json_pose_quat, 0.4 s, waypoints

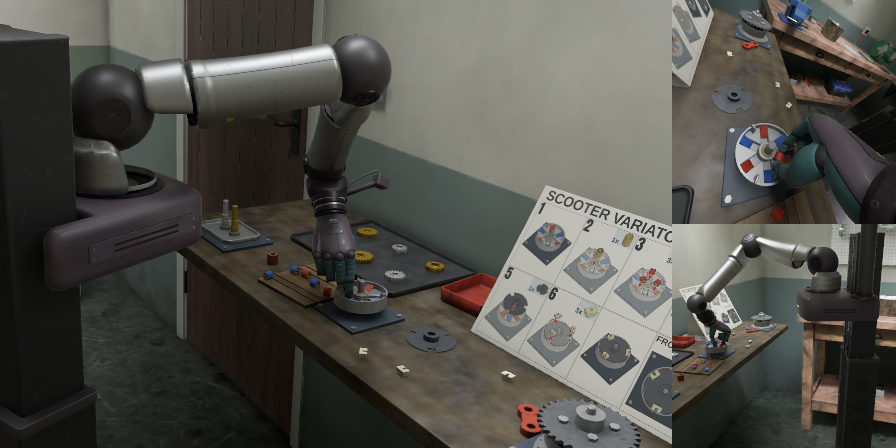R 486 -127 53, 11 -13 -99, -78 -62 -1, 6, tips 15 31 124, 16 60 125, 7 45 63, -10 42 56, -22 42 51. Base. Camera -611 -820 624, 79 52 -33, 57 -82 7
{"arm": {"position": [0.486, -0.127, 0.053], "rotation": [0.035, 0.898, -0.432, 0.079], "gripper": 0.006, "thumb": [0.015, 0.031, 0.124], "index": [0.016, 0.060, 0.125], "middle": [0.007, 0.045, 0.063], "ring": [-0.010, 0.042, 0.056], "little": [-0.022, 0.042, 0.051]}, "base": [0.000, 0.000, 0.000]}

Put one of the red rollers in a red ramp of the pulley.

{"arm": {"position": [0.486, -0.127, 0.059], "gripper": 0.009, "thumb": [0.015, 0.030, 0.124], "index": [0.015, 0.063, 0.125], "ring": [-0.010, 0.041, 0.057], "little": [-0.022, 0.042, 0.050]}}
